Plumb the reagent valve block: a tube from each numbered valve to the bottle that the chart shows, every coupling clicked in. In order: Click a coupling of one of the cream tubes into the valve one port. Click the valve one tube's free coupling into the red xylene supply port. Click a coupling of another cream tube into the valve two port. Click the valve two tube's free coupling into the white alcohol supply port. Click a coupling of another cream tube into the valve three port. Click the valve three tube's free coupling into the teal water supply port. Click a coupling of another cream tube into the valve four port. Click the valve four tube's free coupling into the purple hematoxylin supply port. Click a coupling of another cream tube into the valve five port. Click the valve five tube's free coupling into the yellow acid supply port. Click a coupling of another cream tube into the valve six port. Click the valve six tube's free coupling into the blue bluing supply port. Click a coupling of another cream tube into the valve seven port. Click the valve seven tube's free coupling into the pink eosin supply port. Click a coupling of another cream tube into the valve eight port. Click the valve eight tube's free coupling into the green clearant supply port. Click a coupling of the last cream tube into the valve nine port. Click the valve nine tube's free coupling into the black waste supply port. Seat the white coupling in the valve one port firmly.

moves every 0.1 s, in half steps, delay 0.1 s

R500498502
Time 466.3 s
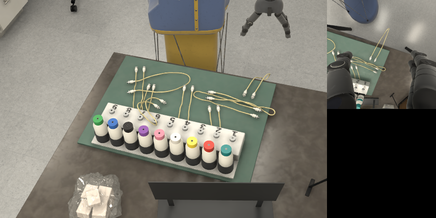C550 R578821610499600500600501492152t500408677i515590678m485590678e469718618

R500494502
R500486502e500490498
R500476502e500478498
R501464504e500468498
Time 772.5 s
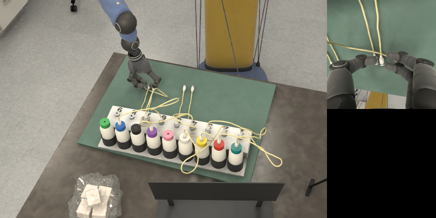C550 R449879595516599496410517540021t500478658i515521660m485520659e383748683

R502516504t500504501i500496501m500496501
R501514502t500506500
R503512501i500495500m500495500
R503506503t500504500i500494500m500495500
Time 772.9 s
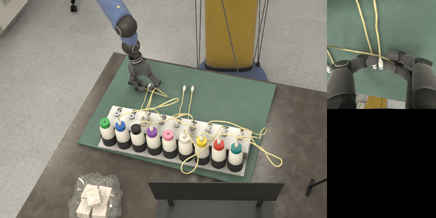C550 R448883594516599496410517539013t500482658i515518660m485518660e384750682

Ri500495500m500495500
Rt500503500i500495500m500495500
Rt500503500i500495499m500500499
Rt500504500i500495500
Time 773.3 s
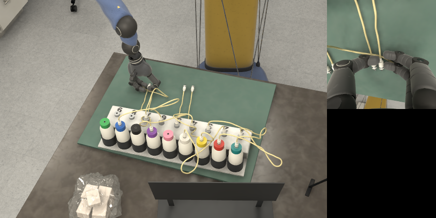C550 R448883595516599496409516539007t500485659i515512660m485516661e384750682

Rt500499500i500495500
Ri500495500
R503500503i500495500m500500501
Rt500501499i500499499m500499500
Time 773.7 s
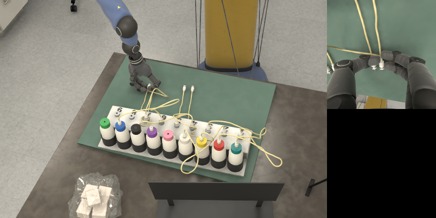C550 R448883595516599496409516539004t500485658i515506660m485517659e384750682

Rt500504499i500499499m500498500
hold
Ri500499499
R505500502i500498499
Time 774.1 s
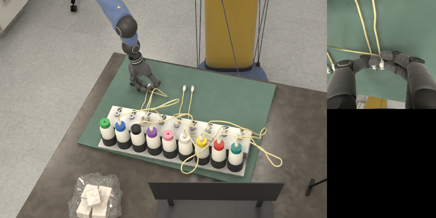C550 R448883595516599496409516539002t500487658i515506660m485517660e384750682

R505498502
R504490500
R502482499m500497499
R500474496t500502499
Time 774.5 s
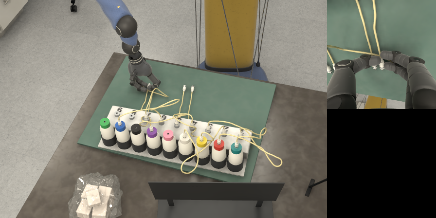C550 R448882594516599496410516539001t500487658i515506660m485517660e384750682

R499466494
R498460490t500503499i500497499
R497458488i500497498m500497498
R499472494t500504498i500496498
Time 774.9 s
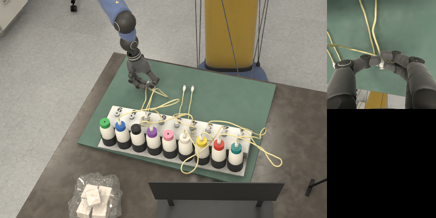C550 R447874592516599495410517539001t500488658i515506660m485516660e383746683

Rm500496499
R501496502t500505497i500495497m500496498
Rm500495498
Rt500506497
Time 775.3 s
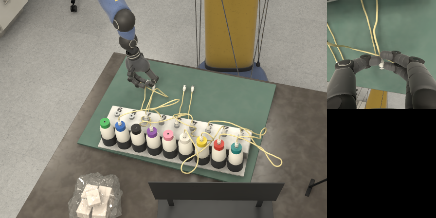C550 R447873592516599496410517539000t500488658i515506660m485516660e383746683

Ri500494497
R493492503498498501500t500507496m500494497
R476486506499492503500t500507496i500493496e497490508
R465484509499480507500t500508496m500493497
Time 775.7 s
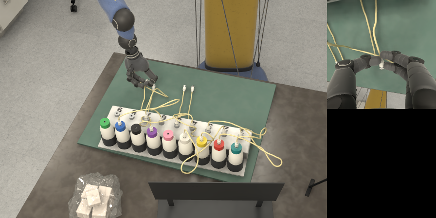C550 R444872592516599496408516537000t500488658i515506661m485516660e383745685

R461486510498468510500t500508495i500492495
R455492513497460512500
R451498513498452516500m500492496
R454500514501452517500t500509495
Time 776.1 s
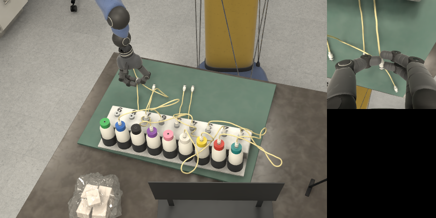C550 R434871594508600497401508507000t500488658i515505661m485515660e383741686

R464500513502456514500
R472508516502464510500m500493497
R480516515501476508500i500491494e498520496
R487524515501488506500e498532494
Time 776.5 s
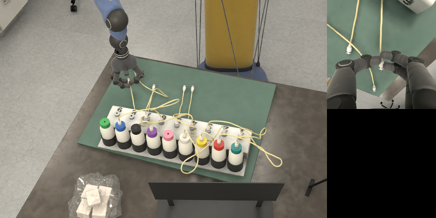C550 R428873594502600499402501482000t500489659i515506662m485515659e384739685

R495532513m500493497
R500532511
R502530510500500500500
R501520508t500507495i500493495m500494497
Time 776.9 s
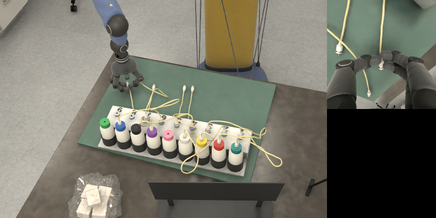C550 R426880595500600500402500479000t500488659i515506661m485515660e384745683

Rt500499498i500503497m500500499
R503502507t500490500i500514499m500507500
Rt500487502i500517500m500509501
Rt500487502i500515500m500508501
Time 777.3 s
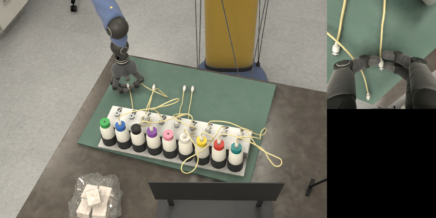C550 R426882595500600500402500479010t500483658i515513660m485518659e383746683

Rt500490501i500507500
R502498506
Rt500496499
Rt500498499
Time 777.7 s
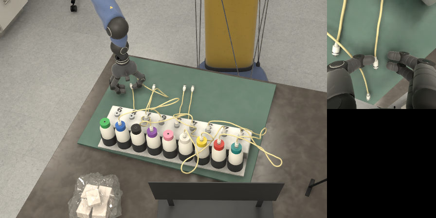C550 R426882595500600500402500479029t500472660i515523660m485523660e384746683

Rt500500499
R501492508t500501499
R501480513t500502500
R501464517t500502500
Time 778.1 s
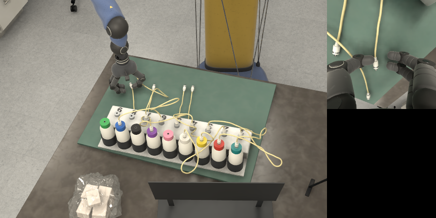C550 R426881595500600499402500479029t500472658i515523660m485524660e383746683

R500448524t500502500
R498436529
R499432529t500502500
R499440518t500501500
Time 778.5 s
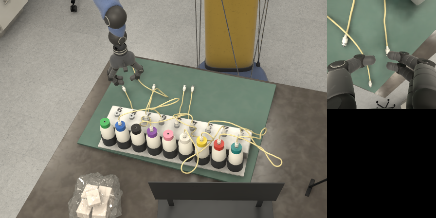C550 R425870600500600499402500479027t500474658i515523660m485524660e380742689

R500458511e498484510
R502476506e500488504
R503488503
hold
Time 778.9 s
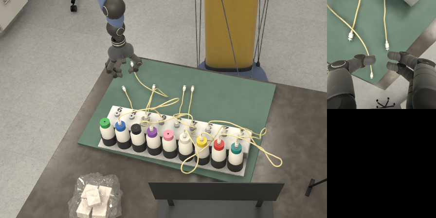C550 R425862602500600499402500479026t500475658i515523660m485524660e379738693

hold
hold
hold
R505496522
R506496543
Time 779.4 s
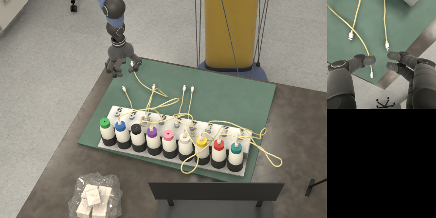C550 R425862602500600500402500479026t500475658i515523660m485524660e379738693

R504496564
R504496579
R506498593e469514568
R506498600500502500500e469514575
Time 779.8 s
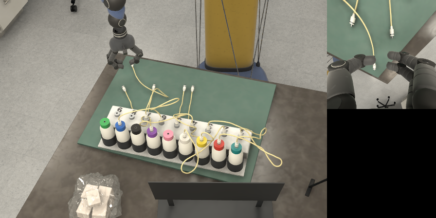C550 R425862620500600499402499479026t500475658i515523660m485524660e372740707

R508498593
R506502580502502499500
R504516555
R504524529
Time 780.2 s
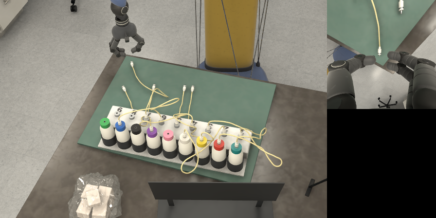C550 R426863636500600499402500481026t500475658i515523660m485524660e367744719

R504516514
hold
hold
hold
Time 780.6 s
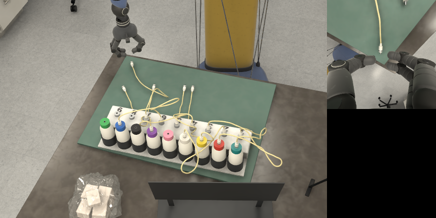C550 R426866639500600500402500481026t500475658i515523660m485524660e366746721

hold
R504510489
R508524479
R511534476
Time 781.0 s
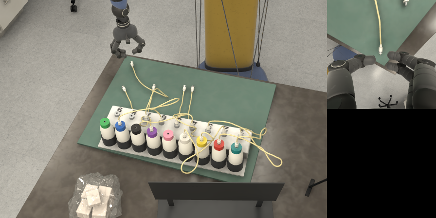C550 R427868637500600500402500481026t500475658i515523660m485524660e367746720

R510536478e513502464
R506536489e507508477
R505532496e500526491
R503530501e497536499
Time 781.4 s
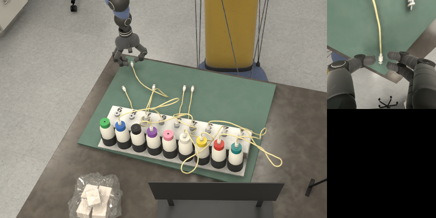C550 R428877633500600500402500481026t500475658i515523660m485524660e369748712

R501528502e499530498
R501522502500500500500
R503514501t500504500i500496500m500496500
R503510503t500505500i500495500m500495500
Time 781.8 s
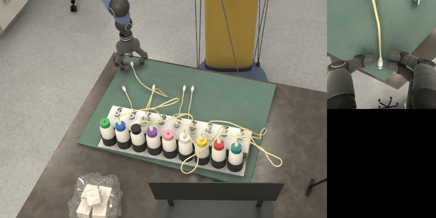C550 R428883633500600500402500480025t500476658i515523660m485523660e369752710

R503508503i500495500m500495500
Rt500503500i500495500m500495500
Rt500503500i500495500
Ri500495500m500495500
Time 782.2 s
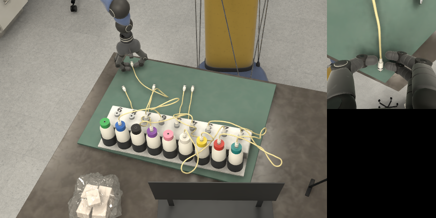C550 R428884633500600500402500480016t500480658i515517660m485519660e369752710

Rt500503500i500495500m500495500
Rt500504500i500495500
Ri500495500m500496500
Rt500504500i500495500m500496500
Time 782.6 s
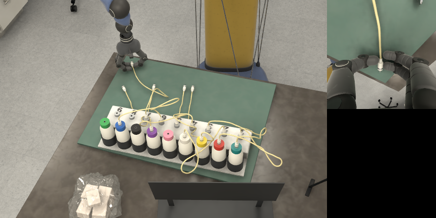C550 R428884633500600500402500480007t500483658i515511660m485514660e369752710

R502500504t500501500i500496500m500500501
Rt500501499i500499499m500498499
Rt500505497i500497498m500495498
Rt500509496i500494497m500493497
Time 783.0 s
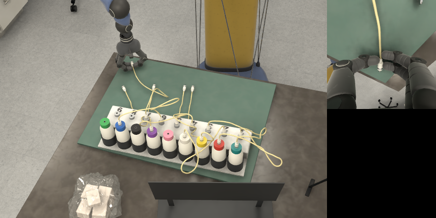C550 R428884633500600500402500480005t500484658i515509659m485514660e369752710

R503498503t500509496i500494497m500492497
hold
R503496503
R503492503i500495497
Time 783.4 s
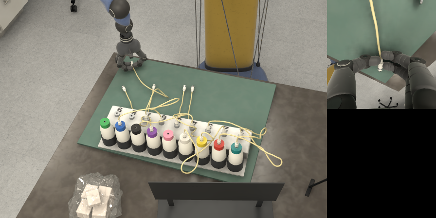C550 R428884633500600500402500480001t500487657i515507659m485513660e369752710

R503484503t500506497i500496498m500493497
R501476502t500503498i500498499m500495498
R501468502t500503499i500498500
R503460501
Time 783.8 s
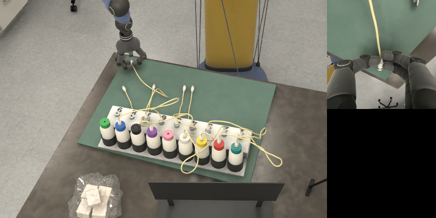C550 R428881633500600500402500480001t500486658i515507659m485513660e369752711

R503458501m500495498
R503472501
hold
R503496501
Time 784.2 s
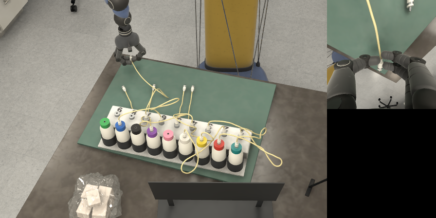C550 R428874633500600500402500481002t500486658i515508660m485513660e368750714

hold
R503494503t500505498i500497498
R503476503t500506497i500496497m500494497
R503456501m500493497
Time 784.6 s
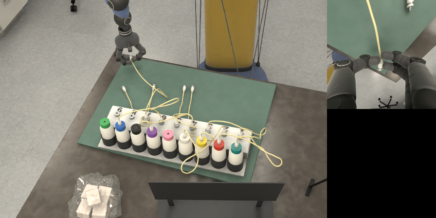C550 R428873633500600500402500480002t500486658i515508660m485513660e368750713

R504436498498500501500e497478514
R506422493496500502500i500496498e499470513
R511410480489502505500t500506497i500495498
R519406468479504507500t500508496i500494497m500492496
